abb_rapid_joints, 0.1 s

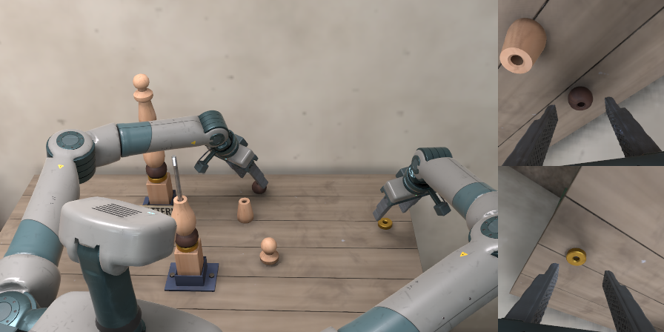R joints 112 46 -119 81 114 -49 -14, 805 -290 77, 37 33 -87, -65 76 1, 63. L joints 102 21 -106 73 -93 56 -148, 864 95 61, 46 -20 -87, 39 92 0, 68. Torso joints 467. Base. Camera -402 -395 1075, 76 30 -58, 33 -94 -5
T_ROB_R: MoveAbsJ [111.6,45.5,-119.3,80.8,114.3,-48.8,-13.7], vmax, fine, tool0;
T_ROB_R: g_MoveTo 63.1;
T_ROB_L: MoveAbsJ [102.0,21.4,-105.5,73.2,-93.1,56.0,-148.0], vmax, fine, tool0;
T_ROB_L: g_MoveTo 68.2;
Set_torso [467.0];
Set_base [0.0,0.0,0.0];

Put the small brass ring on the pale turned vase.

T_ROB_R: MoveAbsJ [109.3,44.4,-118.8,78.4,114.0,-47.4,-14.6], vmax, fine, tool0;
T_ROB_L: MoveAbsJ [102.1,21.5,-105.5,73.2,-93.2,56.0,-147.9], vmax, fine, tool0;
Set_base [0.1,0.1,0.0];
